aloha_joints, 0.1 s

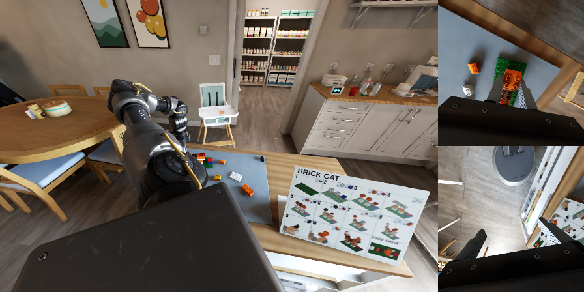R joints 126 22 -93 132 -74 32 -156, 364 -131 369, 0 0 -100, 0 100 0, 110. L joints 62 108 -95 83 -60 12 49, 149 770 116, 0 0 -100, 33 94 0, 31. Torso joints 803. Base. Head 67 39. Camera 83 78 690, 30 72 -63, 92 -39 0
[1.085, 1.890, -1.653, 1.451, -1.039, 0.208, 0.848, 0.28, 2.203, 0.388, -1.618, 2.312, -1.293, 0.557, -2.723, 1.00, 0.803, 0.000, 0.000, 0.000, 1.171, 0.679]

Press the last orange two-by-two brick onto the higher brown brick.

[1.083, 1.894, -1.649, 1.461, -1.039, 0.203, 0.845, 0.40, 2.204, 0.391, -1.617, 2.313, -1.293, 0.559, -2.724, 1.00, 0.803, 0.000, 0.000, 0.000, 1.171, 0.679]
